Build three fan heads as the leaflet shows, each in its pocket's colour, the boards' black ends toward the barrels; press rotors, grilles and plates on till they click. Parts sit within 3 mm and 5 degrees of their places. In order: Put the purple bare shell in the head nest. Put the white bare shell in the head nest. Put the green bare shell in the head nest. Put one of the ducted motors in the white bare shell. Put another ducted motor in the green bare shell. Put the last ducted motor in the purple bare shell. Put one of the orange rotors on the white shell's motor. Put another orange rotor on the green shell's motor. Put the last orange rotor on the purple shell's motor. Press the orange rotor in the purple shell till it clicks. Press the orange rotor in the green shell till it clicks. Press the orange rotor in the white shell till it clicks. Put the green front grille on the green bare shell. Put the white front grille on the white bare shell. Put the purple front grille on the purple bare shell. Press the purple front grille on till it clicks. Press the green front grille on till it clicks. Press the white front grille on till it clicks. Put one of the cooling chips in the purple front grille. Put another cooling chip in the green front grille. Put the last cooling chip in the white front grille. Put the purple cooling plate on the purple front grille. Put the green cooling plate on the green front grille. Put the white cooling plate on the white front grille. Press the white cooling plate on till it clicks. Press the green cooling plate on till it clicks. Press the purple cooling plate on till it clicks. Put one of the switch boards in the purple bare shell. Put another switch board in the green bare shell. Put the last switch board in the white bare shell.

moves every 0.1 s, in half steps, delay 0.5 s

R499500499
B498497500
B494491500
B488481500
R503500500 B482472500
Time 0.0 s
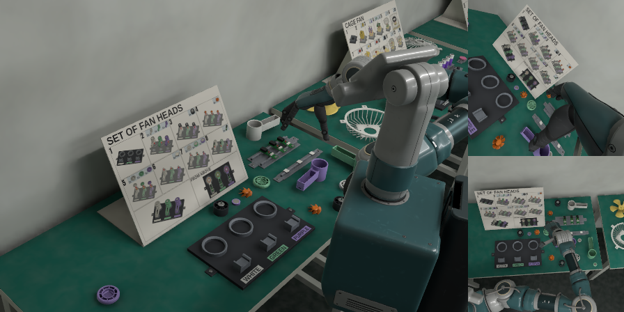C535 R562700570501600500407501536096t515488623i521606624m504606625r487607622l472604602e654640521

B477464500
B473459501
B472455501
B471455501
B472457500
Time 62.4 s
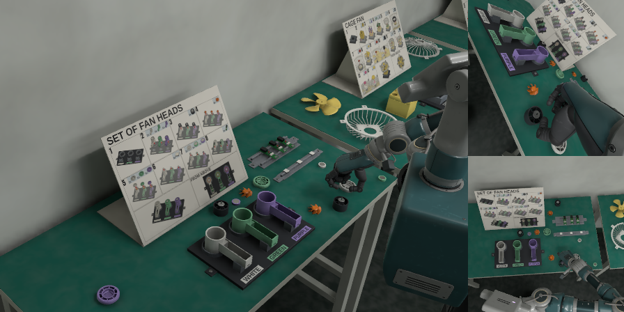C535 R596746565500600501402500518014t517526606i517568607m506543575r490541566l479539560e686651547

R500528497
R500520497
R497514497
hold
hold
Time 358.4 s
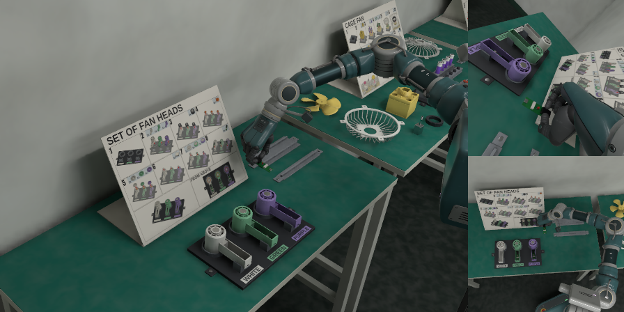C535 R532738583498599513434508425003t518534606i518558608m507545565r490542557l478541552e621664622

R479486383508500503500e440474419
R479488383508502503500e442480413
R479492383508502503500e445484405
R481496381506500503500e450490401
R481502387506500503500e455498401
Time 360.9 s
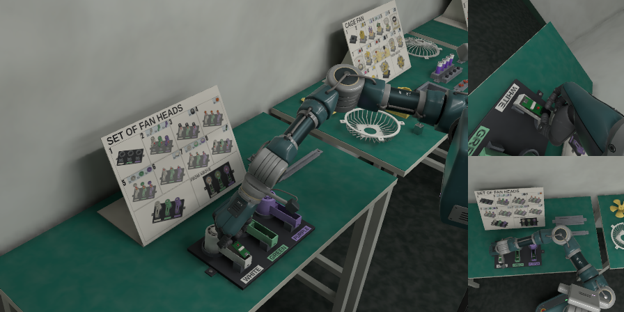C535 R515742505496595530430518431003t518533606i518558608m507545565r490542557l478541552e582666570

R503510503484494515500e514550542
R506512503482494515500e518552550
R506514503486496511500e515536535
R503510500493498507500
hold
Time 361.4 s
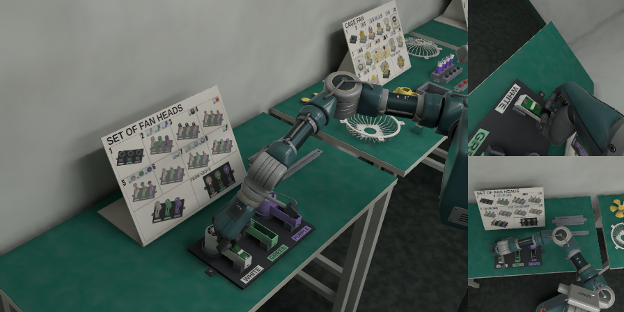C535 R514745504494596528431516430003t518533607i518558608m507545565r490542557l478541552e582671571

R503502497
hold
hold
hold
hold
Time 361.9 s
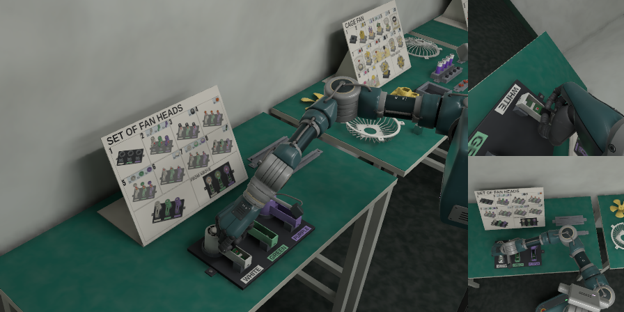C535 R515748505484597517433502426003t518533607i519558608m507545565r490542557l478541552e585679580

hold
R503500500
hold
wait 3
Rt500502499i500498499
R501500499t500501500i500499500
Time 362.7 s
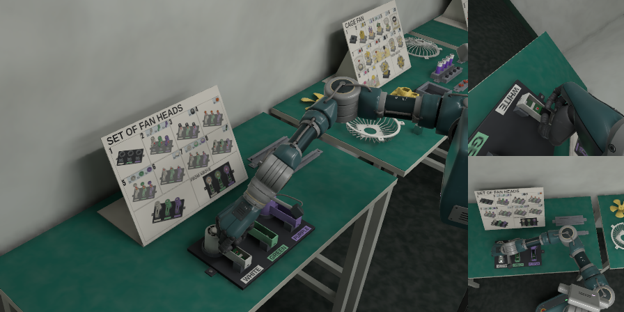C535 R515748505484597517433502426003t518533607i519558608m507545565r490542557l478541552e585679580

Rt500499500i500501500
Rt500498500i500502500
Rt500497500i500503500
Rt500497500i500504500
Rt500494500i499510500m500499504r500499502l500499502
Rt500496500i499510500m500499506r500497504l501498503
R501500499i498508500m500499507r500498506l501499505
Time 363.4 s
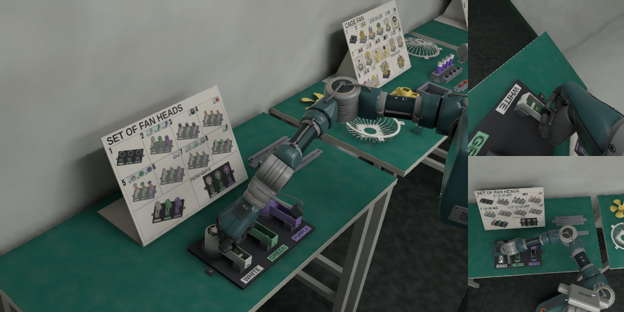C535 R515748505484597517433502426003t518533607i518558608m507545565r490542557l478541552e585679580

Ri499501500
R501496499i500498500m499500503r500501503l500500503
R503488500r500500502
R507476504499500499500r500500502l500500502
R511464511496500496500i500499500m500500501
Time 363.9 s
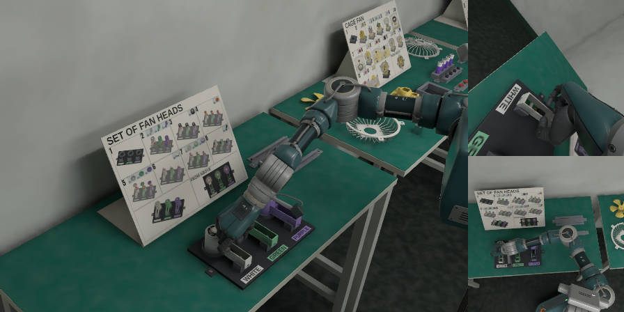C535 R515748505484597517433502426014t518526607i518568608m507544568r490541560l478540554e585679580

R515454518493500493500
R520446528492500491500
R527440533489500489500
R528432537487500487500e522470548
R527436535487498487500
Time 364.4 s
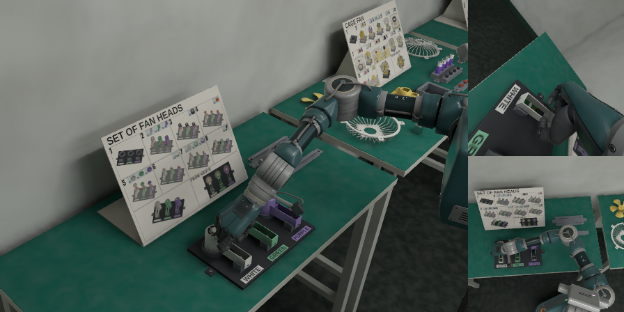C535 R515747505484597517433502426015t518526607i517568608m506543573r490540565l479539559e585678581

R524444530490498490500
R518460521493500490500
R513472513496500493500
R507484507
hold
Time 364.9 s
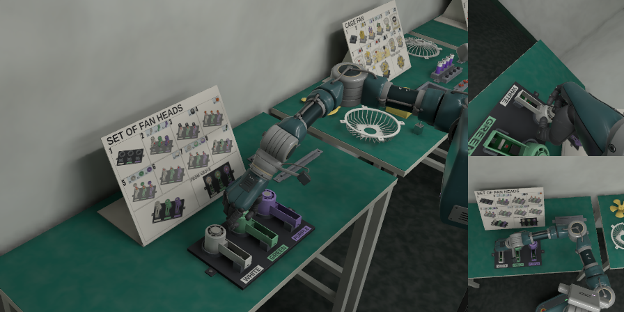C535 R521732512492599508432501426014t518526607i517568608m506543574r490540566l479539560e590672591

hold
hold
hold
hold
hold
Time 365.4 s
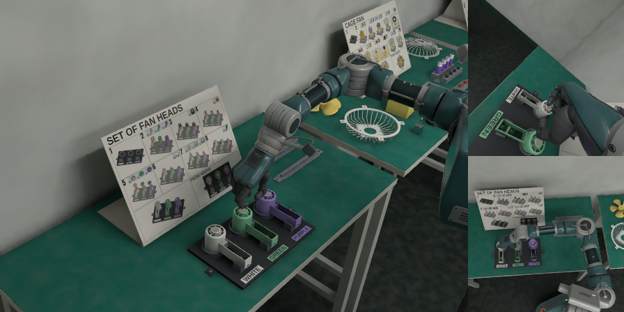C535 R525723518499600502433501426014t518526607i517568608m506543574r490540566l479539560e594669598

hold
hold
hold
hold
hold
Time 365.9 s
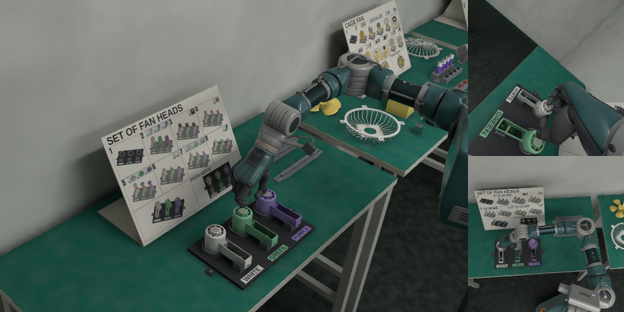C535 R525722518499600502433501426014t518526607i517568608m506543574r490540566l479539560e594669598

hold
hold
hold
hold
hold
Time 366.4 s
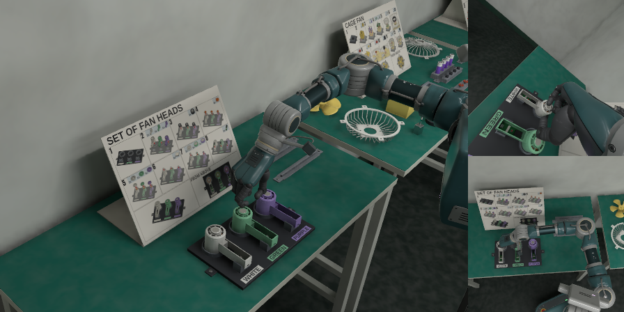C535 R525722518499600502433501426014t518526607i517568608m506543574r490540566l479539560e594669598

done
